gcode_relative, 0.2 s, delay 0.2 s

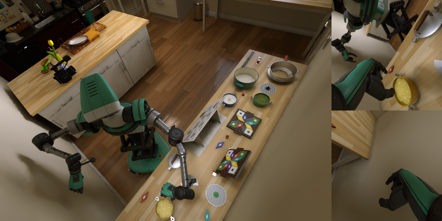R 475 -229 246, 12 -43 -89, 97 26 0, 28, tips 15 17 124, 15 77 125, 6 44 74, -10 40 66, -21 39 60. L 567 315 167, 31 -32 -90, 73 69 1, 31, tips 15 -15 124, 15 -79 125, 6 -44 74, -10 -40 66, -22 -39 60. Base. Camera 692 497 1260, -56 -11 -82, 8 98 -19

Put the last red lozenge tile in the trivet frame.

T1 G91 G1 X0.0 Y0.0 Z0.0 A0.0 B0.0 C0.0 S28.5
T2 G91 G1 X-3.8 Y-30.4 Z-8.3 A0.0 B0.0 C-1.9 S31.2
